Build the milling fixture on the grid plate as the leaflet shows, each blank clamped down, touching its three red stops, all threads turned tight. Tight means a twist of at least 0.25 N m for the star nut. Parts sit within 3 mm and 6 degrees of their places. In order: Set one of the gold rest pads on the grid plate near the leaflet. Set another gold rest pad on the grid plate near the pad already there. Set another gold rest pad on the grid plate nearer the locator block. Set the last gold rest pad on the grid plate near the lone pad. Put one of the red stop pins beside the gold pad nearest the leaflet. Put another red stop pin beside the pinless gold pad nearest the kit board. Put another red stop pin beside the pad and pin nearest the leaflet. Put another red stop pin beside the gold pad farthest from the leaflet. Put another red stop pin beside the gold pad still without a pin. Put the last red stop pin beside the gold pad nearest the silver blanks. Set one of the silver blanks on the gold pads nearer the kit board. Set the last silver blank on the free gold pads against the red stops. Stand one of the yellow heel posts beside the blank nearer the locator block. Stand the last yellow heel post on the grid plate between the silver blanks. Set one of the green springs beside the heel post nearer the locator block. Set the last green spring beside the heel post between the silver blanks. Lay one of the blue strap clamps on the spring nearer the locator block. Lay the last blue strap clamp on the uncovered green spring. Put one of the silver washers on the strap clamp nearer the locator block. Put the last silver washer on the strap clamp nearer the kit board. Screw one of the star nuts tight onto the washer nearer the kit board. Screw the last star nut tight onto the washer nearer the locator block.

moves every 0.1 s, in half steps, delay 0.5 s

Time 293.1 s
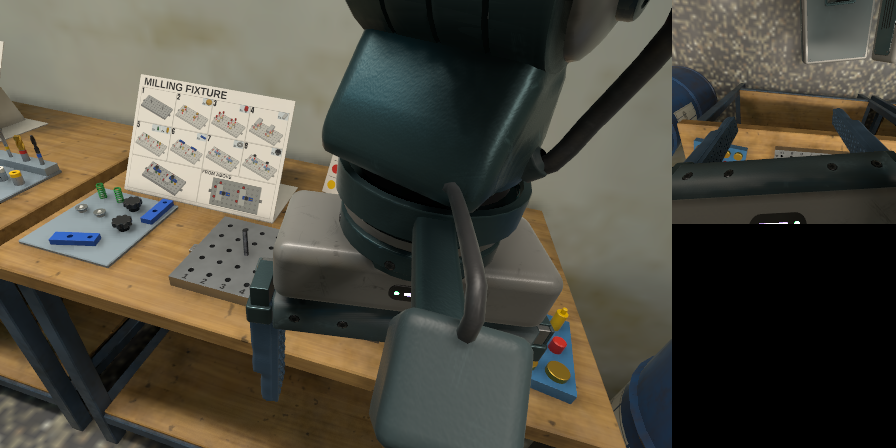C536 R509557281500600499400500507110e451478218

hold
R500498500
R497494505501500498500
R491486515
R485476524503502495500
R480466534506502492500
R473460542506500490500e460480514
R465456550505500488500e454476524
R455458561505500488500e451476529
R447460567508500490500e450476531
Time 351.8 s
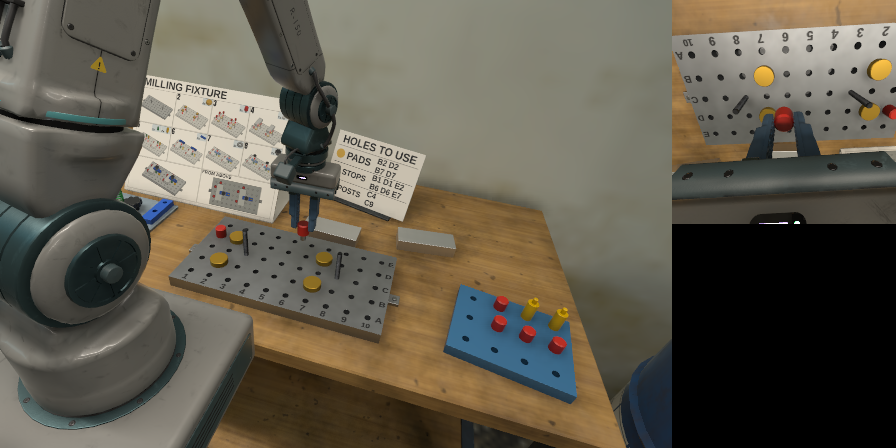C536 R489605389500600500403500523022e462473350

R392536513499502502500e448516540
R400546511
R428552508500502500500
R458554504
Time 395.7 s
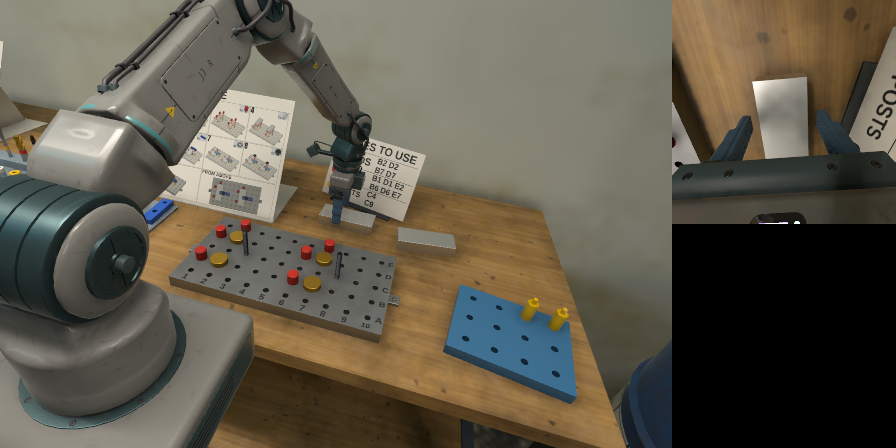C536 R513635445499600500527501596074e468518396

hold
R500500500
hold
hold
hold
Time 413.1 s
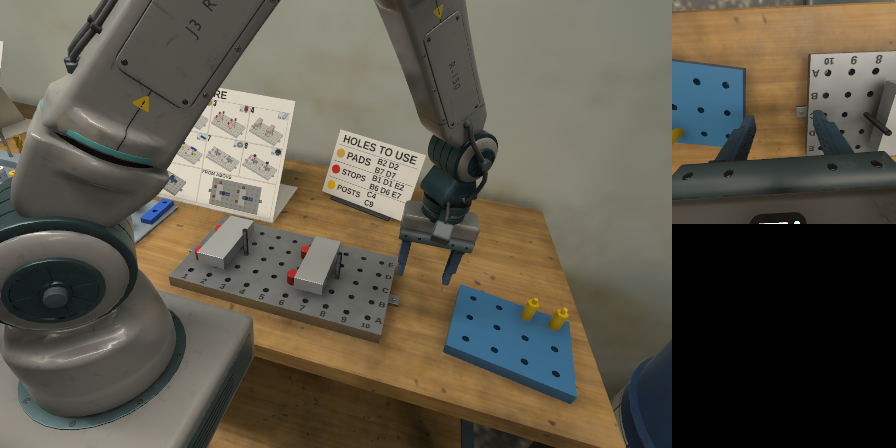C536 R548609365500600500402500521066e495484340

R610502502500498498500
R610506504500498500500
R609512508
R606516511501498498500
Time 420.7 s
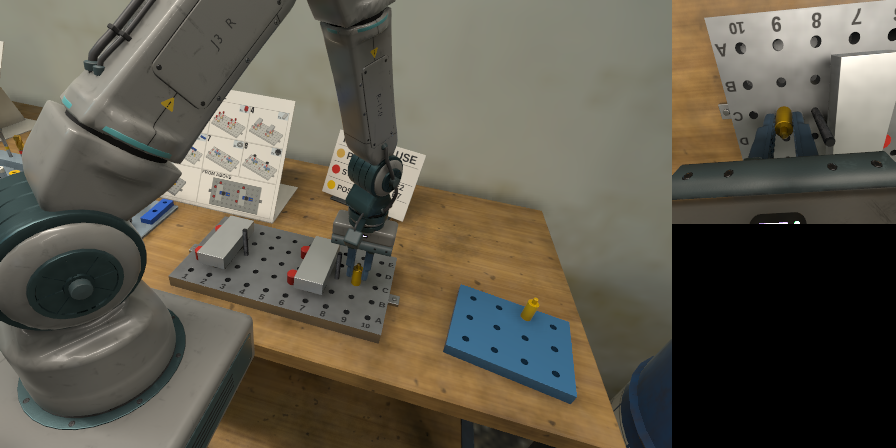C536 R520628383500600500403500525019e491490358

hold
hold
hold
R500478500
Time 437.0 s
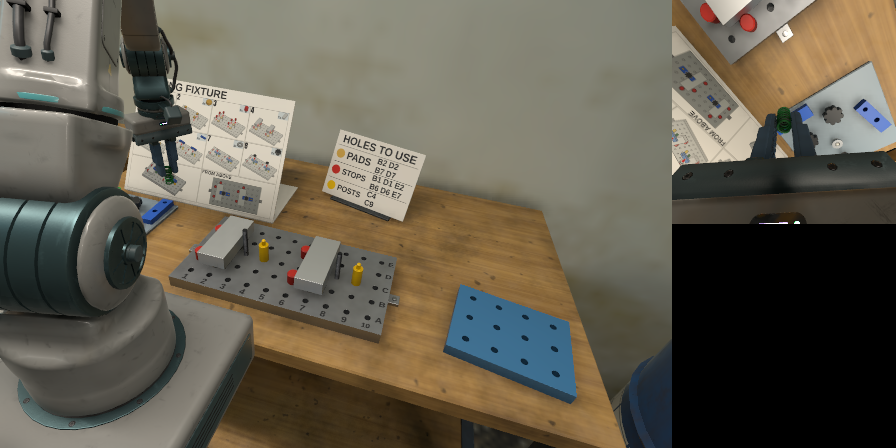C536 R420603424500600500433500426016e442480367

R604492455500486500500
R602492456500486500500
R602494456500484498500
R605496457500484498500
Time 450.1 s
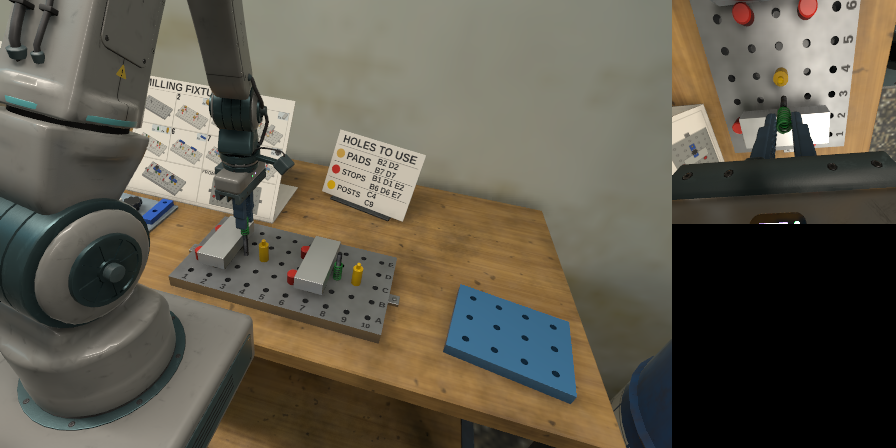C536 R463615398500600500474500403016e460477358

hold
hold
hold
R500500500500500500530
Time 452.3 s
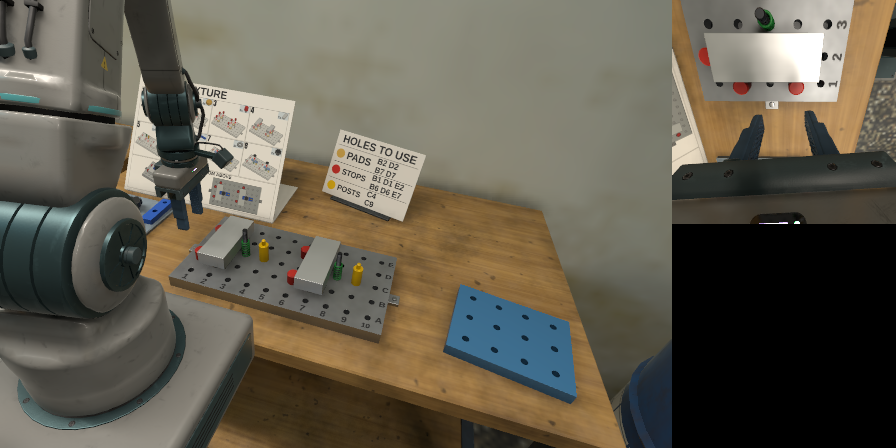C536 R433615400501600500485500401046e445477362

R384516506500488500500
R385524508500488500500
R388530507500488502500
R404538505500490502500
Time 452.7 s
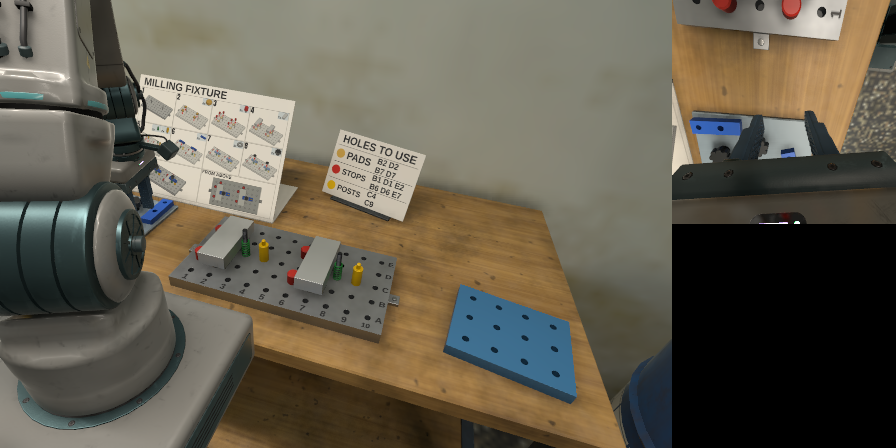C536 R409615402500600500493500400046e432479364

R425544504
R457544502500496500500
R484536502
R500520500
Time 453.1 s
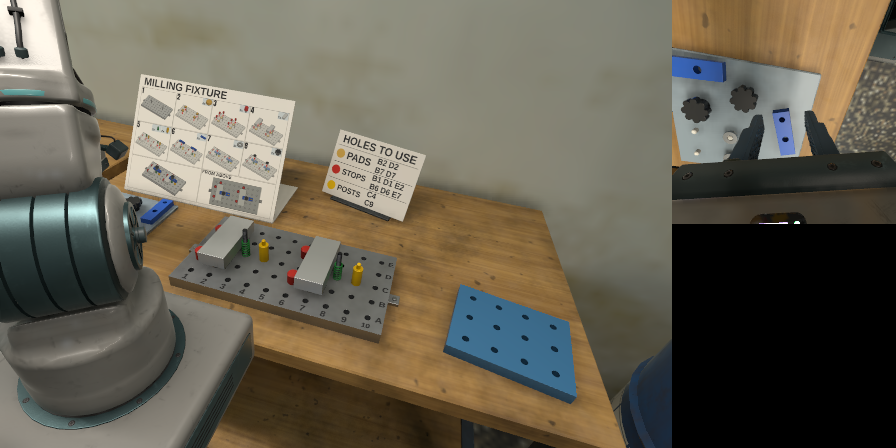C536 R385619403501600500501500400046e418485368

hold
hold
hold
R502516501
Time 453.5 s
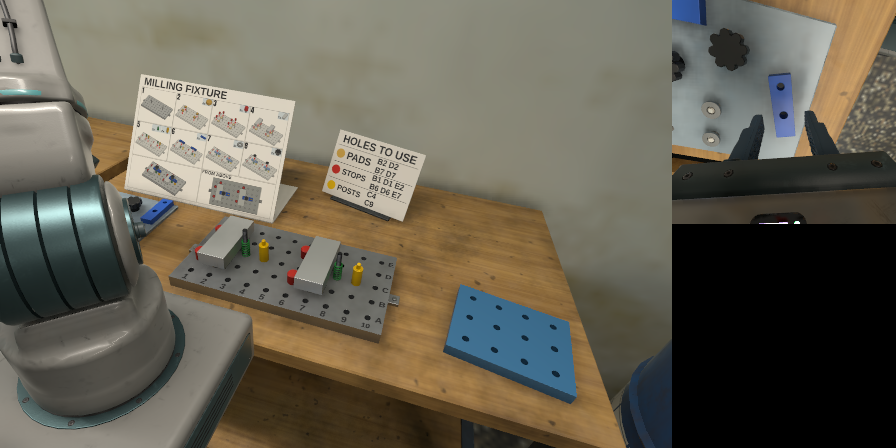C536 R371628404501600500506500400046e407494373

R502532501
R502538501
R500530500
R500516500
R500506500
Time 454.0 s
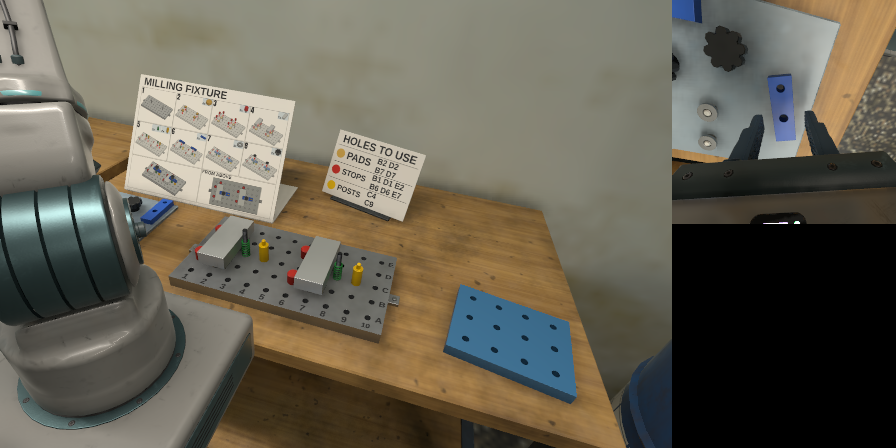C536 R371629404500600500506500400046e406495374

hold
hold
R500500500500500500470
hold
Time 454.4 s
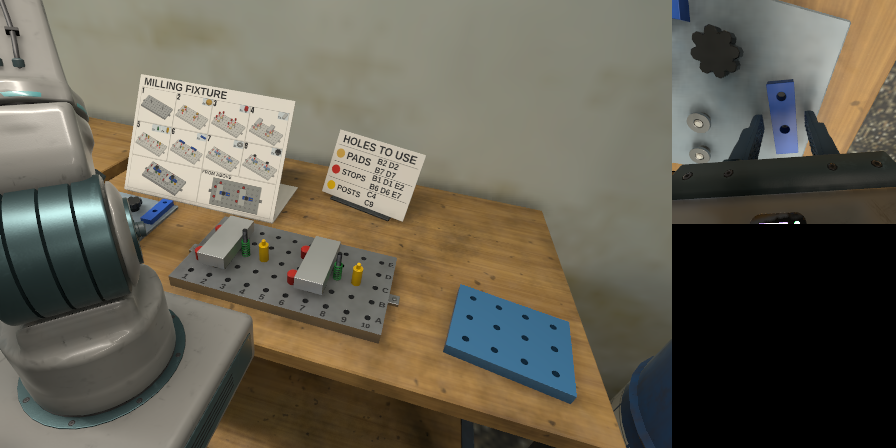C536 R372636404500600500506500400046e403500377

hold
hold
hold
hold
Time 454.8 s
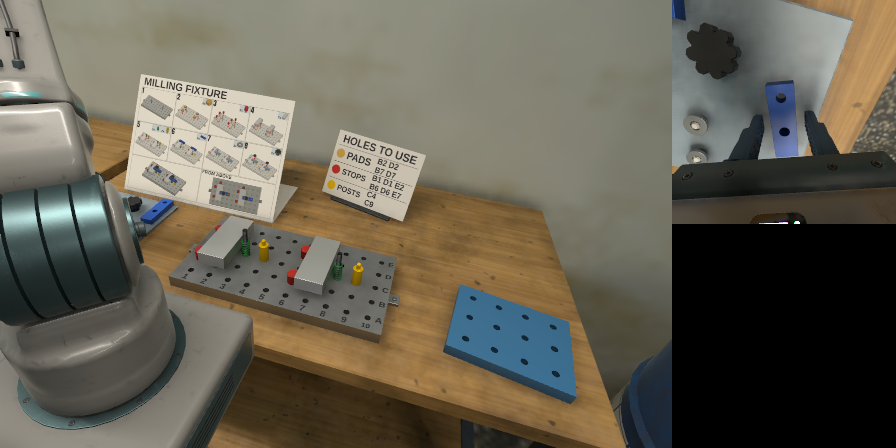C536 R372637404500600500506500400046e403500377

R514478499
R530458497500502500500
R558446492500504502500e545448474
R583446487500506500500e559446473
R600452487500506500500e570448474
R606456486500506500500
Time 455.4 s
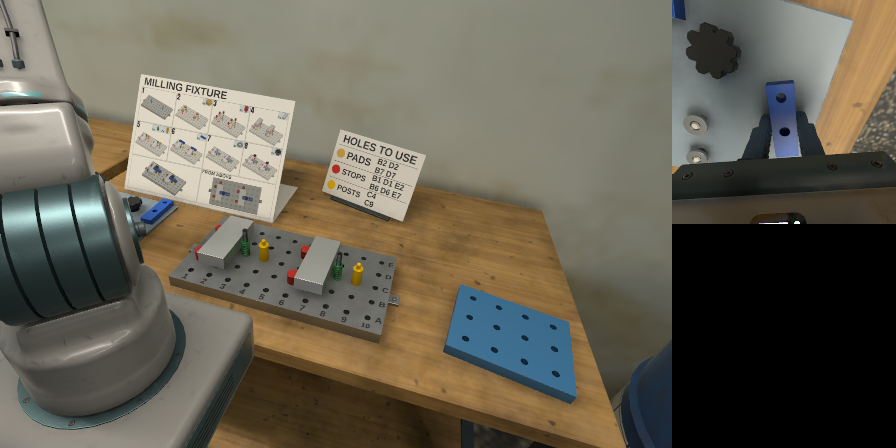C536 R372637404500600500506500400028e403500377

R606462486500506500500
R606464486500506498500
R608468486500508498500
R610468485500508500500
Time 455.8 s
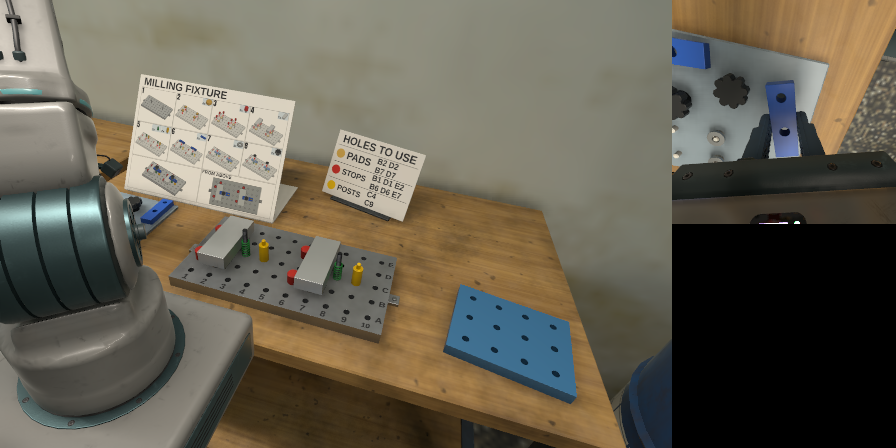C536 R385626402500600500502500400028e412491373

R610470485500506500500
R610472485500506498500
R610474485500508498500
R610476485500508500500
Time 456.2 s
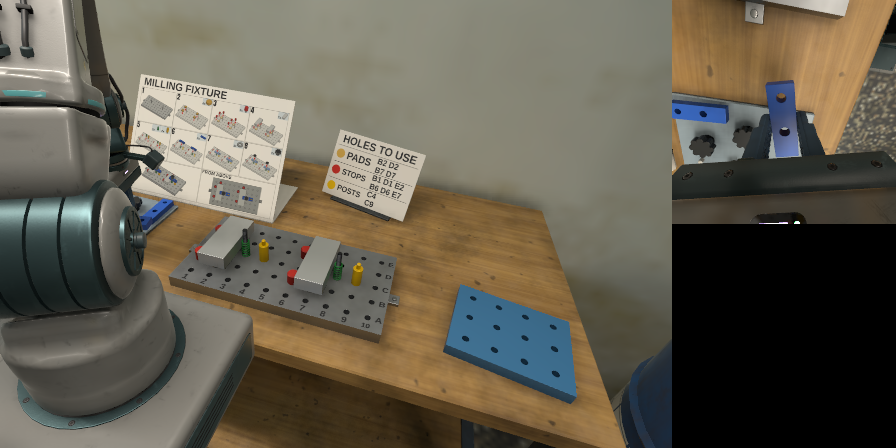C536 R407619399500600500498500400028e427482367

R612476485500506500500
R612478487500506500500
R610480485500508498500
R610482485500508498500
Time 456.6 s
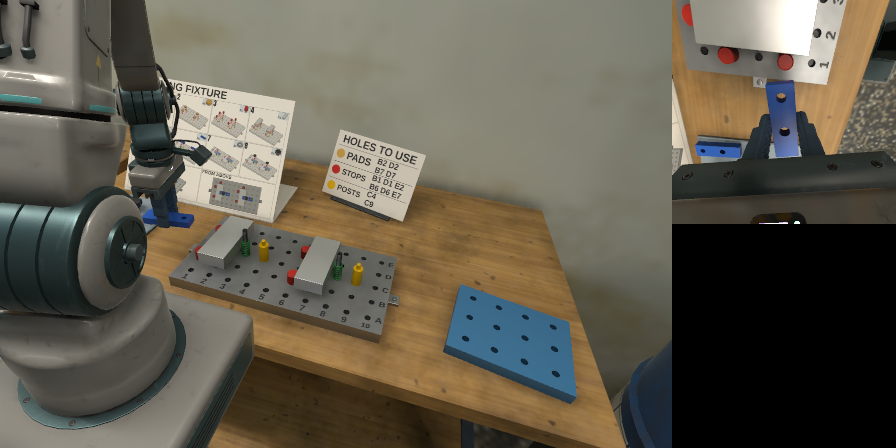C536 R429613396500600500493500400028e441476360

R612484485500508498500
R612484485500508500500
R612486485500506500500
R612490485500506500500
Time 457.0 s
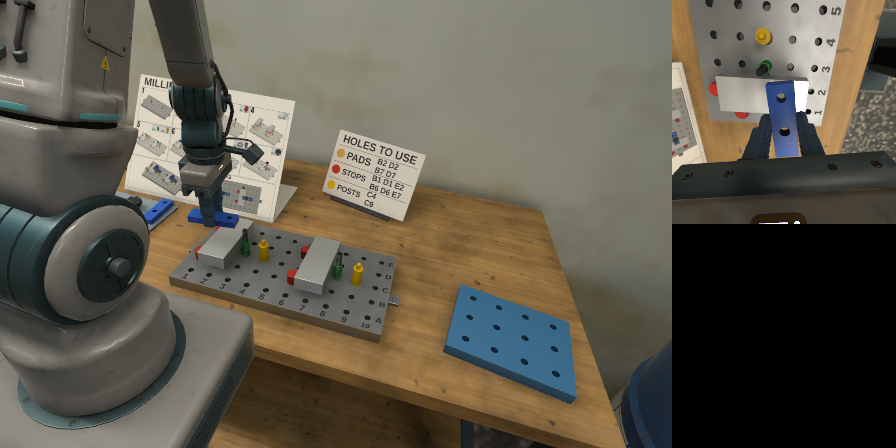C536 R452608393499600500488500401028e453472352

R612494485500508498500
R612498485500508498500
R612506485500508498500
R605514484500506500500e551524508
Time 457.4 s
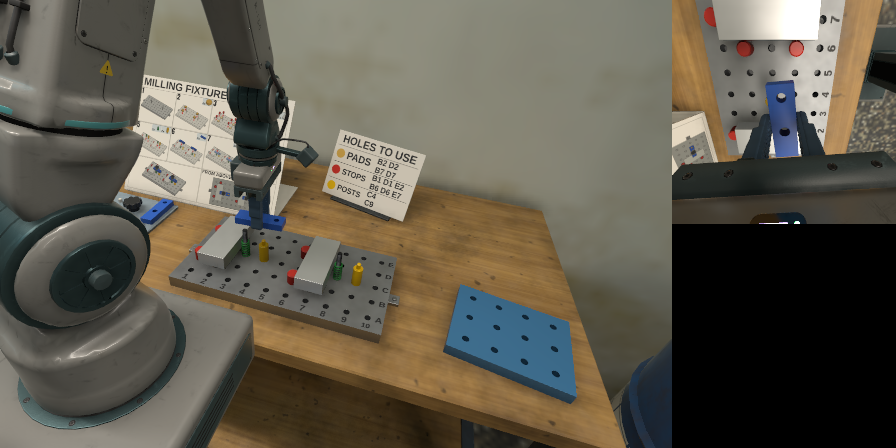C536 R475605390499600500483500402028e462472346

R580528488500504500500
R550536494
R524536496500502498500
R508528500
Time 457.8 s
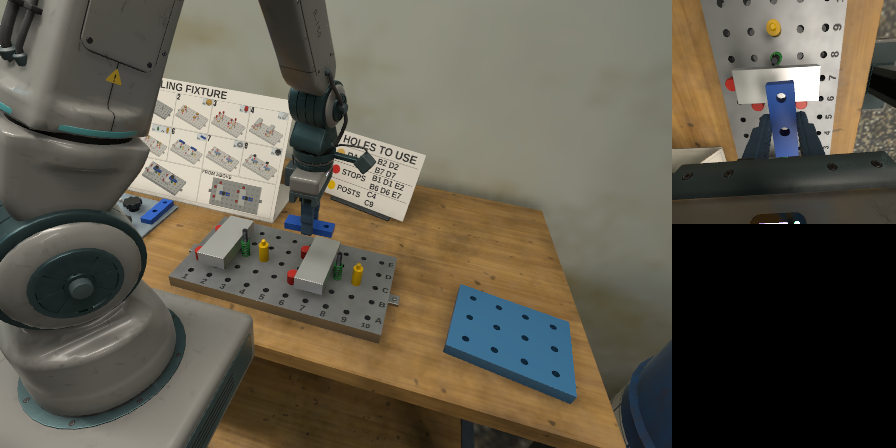C536 R498605387500600500478500403028e472473343

R498516500
hold
hold
hold
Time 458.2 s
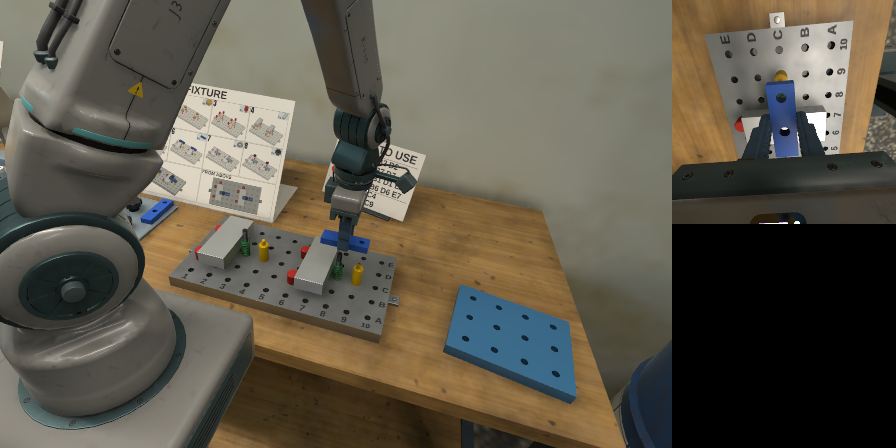C536 R513611385499600500475500403028e482478346

R498508500
R498518500
R498526500
R500528502
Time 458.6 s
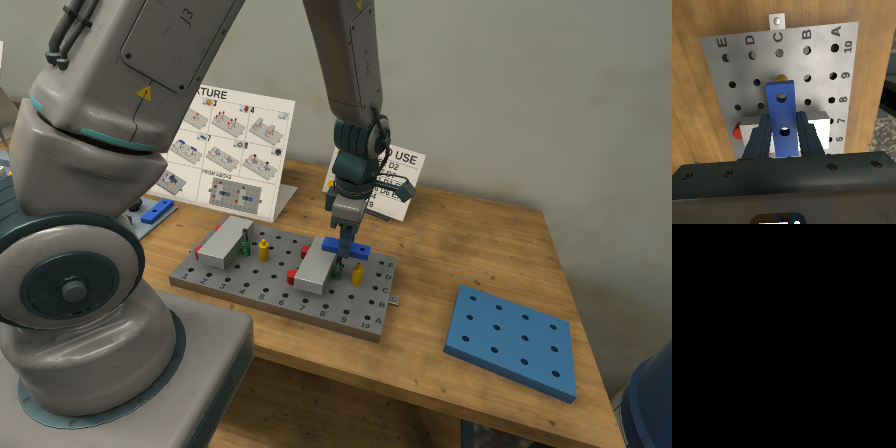C536 R513614385500600500475500403028e485481348

R500530500
R498528500
R498516500
R500506500
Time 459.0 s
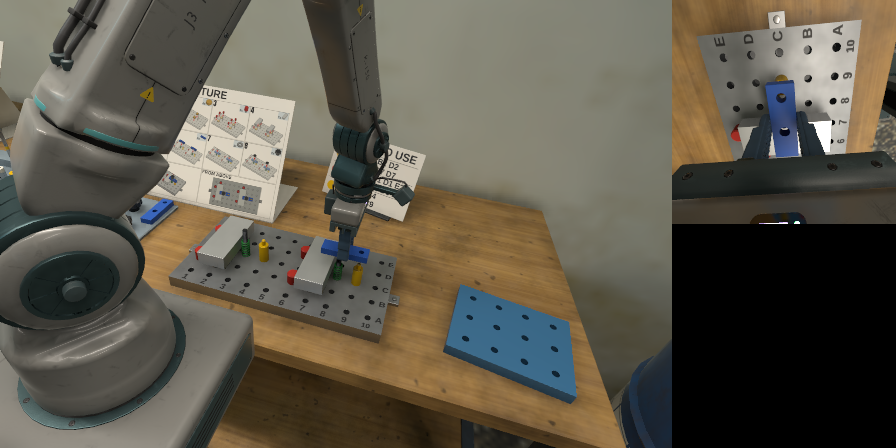C536 R513617385500600500475500403028e485482349

hold
hold
R500500500500500500518
hold
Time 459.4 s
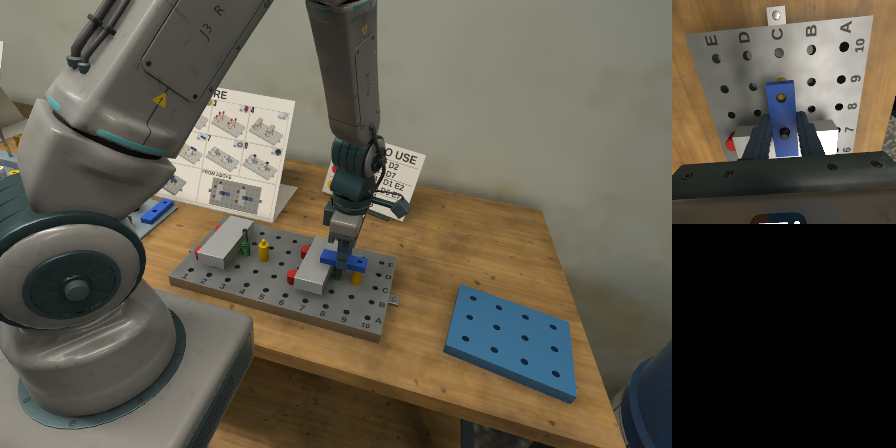C536 R513623385500600500475500403028e488485353

hold
hold
hold
hold
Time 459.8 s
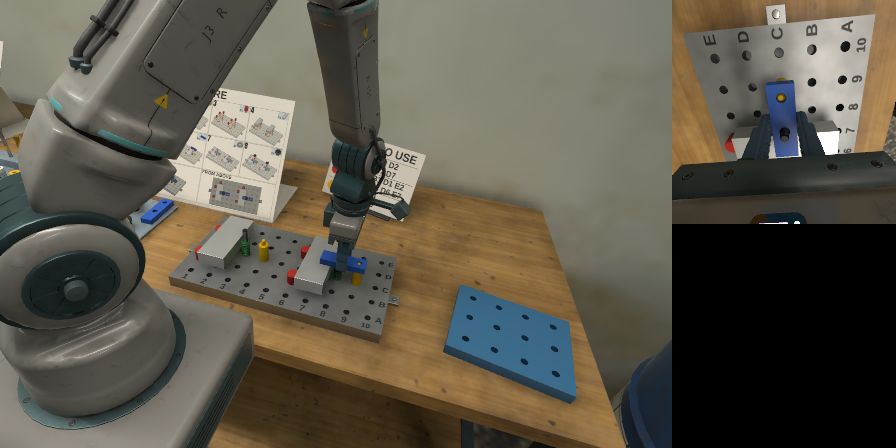C536 R513623385500600500475500403029e489486353

R494478501500498500500
R485456506500494500500
R455450519502482500500
R426458533500470500500
R406470544500460500500
R401478547500458500500
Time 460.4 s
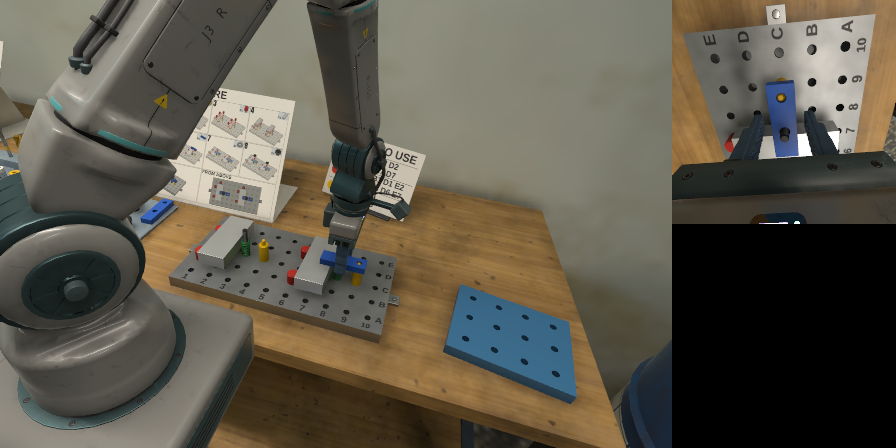C536 R513623385500600500475500403046e489486353

R398486546500458500500
R398488546500458500500
R396492546500456500500
R396494546500456500500
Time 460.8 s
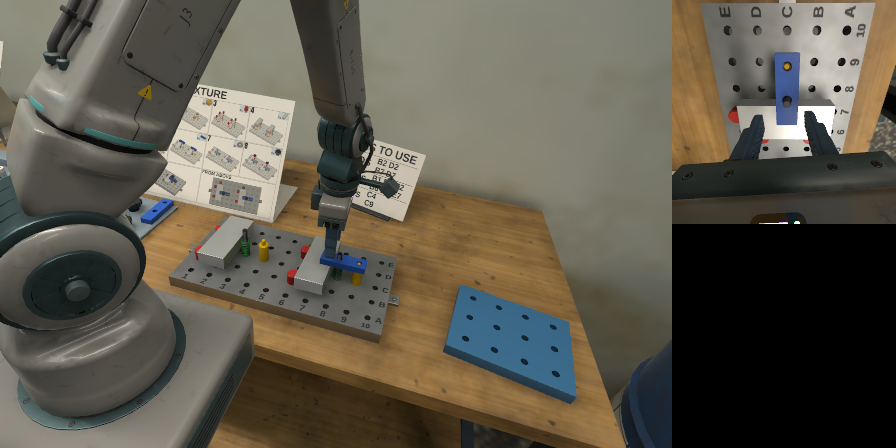C536 R504614389500600500486500401046e481480350

R397498548500458502500
R399500548500458502500
R398502546500458500500
R398504546500456500500
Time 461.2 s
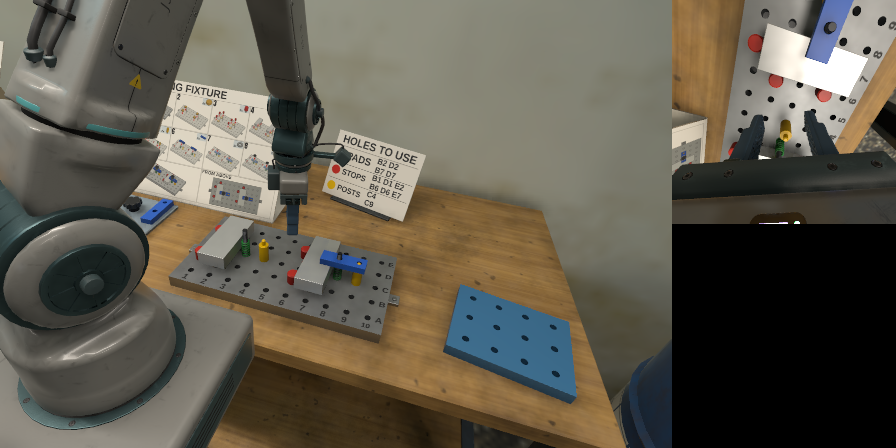C536 R483611399500600500517500401046e472477353

R398506546500456500500e463518542
R398510546500458502500e462522545
R398512546500458500500e464526546
R398514546500458500500e467532549
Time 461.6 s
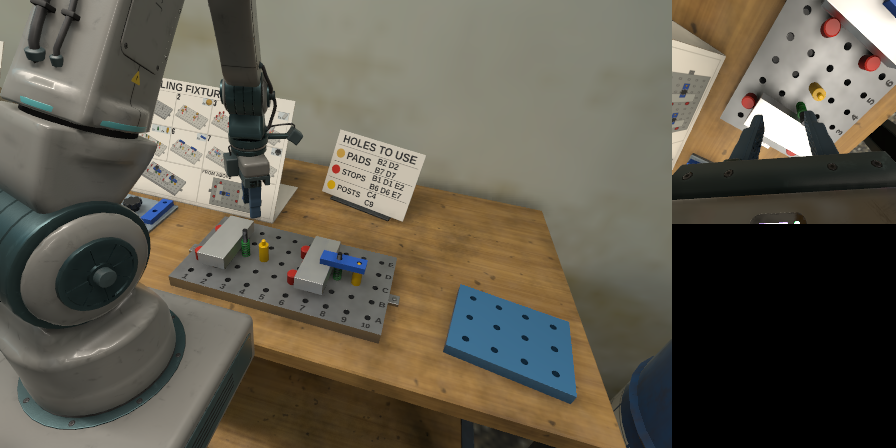C536 R462610408500600500546500411046e465478359

R400518545500458500500e466536552
R400524545500458502500e464540552
R401530543500458502500e462548553
R407536542502462500500
